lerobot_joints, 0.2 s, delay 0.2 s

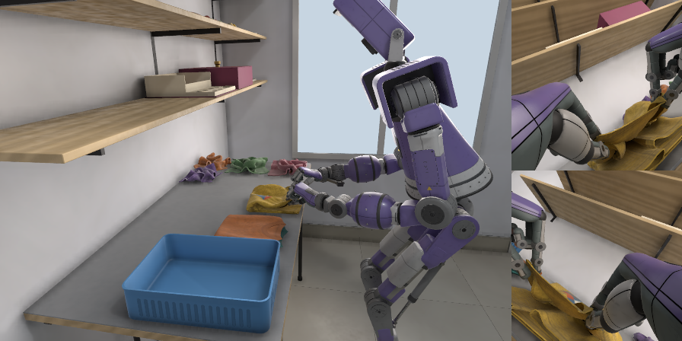R joints -2 11 0 106 -60 25 68, 418 -130 53, 70 36 -61, 55 28 79, 0, tips 15 38 126, 17 52 126, 6 45 63, -10 43 56. L joints 3 10 -25 105 0 7 0, 415 -5 53, 70 -36 -62, -55 28 -79, 0, tips 15 -37 126, 17 -52 126, 6 -45 62, -10 -43 55. Torso joints 452. Base. Camera 285 1160 569, 21 -93 -32, -98 -21 -3
{"right_j1.pos": -1.9, "right_j2.pos": 11.5, "right_j3.pos": -0.2, "right_j4.pos": 105.9, "right_j5.pos": -60.1, "right_j6.pos": 25.5, "right_j7.pos": 68.3, "right_grip.pos": 0, "right_thumb_x.pos": 14.5, "right_thumb_y.pos": 38.2, "right_thumb_z.pos": 125.7, "right_index_x.pos": 17.3, "right_index_y.pos": 51.8, "right_index_z.pos": 125.8, "right_middle_x.pos": 6.0, "right_middle_y.pos": 45.2, "right_middle_z.pos": 62.8, "right_ring_x.pos": -10.1, "right_ring_y.pos": 43.0, "right_ring_z.pos": 55.6, "left_j1.pos": 3.4, "left_j2.pos": 9.9, "left_j3.pos": -25.1, "left_j4.pos": 104.8, "left_j5.pos": -0.2, "left_j6.pos": 6.6, "left_j7.pos": 0.2, "left_grip.pos": 0, "left_thumb_x.pos": 15.4, "left_thumb_y.pos": -36.8, "left_thumb_z.pos": 125.6, "left_index_x.pos": 16.8, "left_index_y.pos": -52.4, "left_index_z.pos": 125.9, "left_middle_x.pos": 6.3, "left_middle_y.pos": -45.1, "left_middle_z.pos": 62.4, "left_ring_x.pos": -9.9, "left_ring_y.pos": -42.8, "left_ring_z.pos": 55.4, "t1.pos": 451.7, "forward.pos": 0.0, "left.pos": 0.0, "turn_left.pos": 0.0}

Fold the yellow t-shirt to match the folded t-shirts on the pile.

{"right_j1.pos": -0.6, "right_j2.pos": 13.1, "right_j3.pos": -1.7, "right_j4.pos": 104.9, "right_j5.pos": -61.1, "right_j6.pos": 23.4, "right_j7.pos": 70.2, "right_grip.pos": 0, "right_thumb_x.pos": 16.9, "right_thumb_y.pos": 63.0, "right_thumb_z.pos": 116.1, "right_index_x.pos": 20.1, "right_index_y.pos": 29.7, "right_index_z.pos": 115.7, "right_middle_x.pos": 6.0, "right_middle_y.pos": 45.2, "right_middle_z.pos": 62.7, "right_ring_x.pos": -10.0, "right_ring_y.pos": 42.2, "right_ring_z.pos": 56.2, "left_j1.pos": 4.9, "left_j2.pos": 9.7, "left_j3.pos": -25.2, "left_j4.pos": 103.8, "left_j5.pos": -0.2, "left_j6.pos": 4.7, "left_j7.pos": 0.3, "left_grip.pos": 0, "left_thumb_x.pos": 17.1, "left_thumb_y.pos": -61.0, "left_thumb_z.pos": 115.9, "left_index_x.pos": 20.6, "left_index_y.pos": -29.4, "left_index_z.pos": 115.5, "left_middle_x.pos": 6.4, "left_middle_y.pos": -45.2, "left_middle_z.pos": 62.3, "left_ring_x.pos": -9.9, "left_ring_y.pos": -42.9, "left_ring_z.pos": 55.3, "t1.pos": 451.7, "forward.pos": 0.2, "left.pos": 0.0, "turn_left.pos": 0.0}
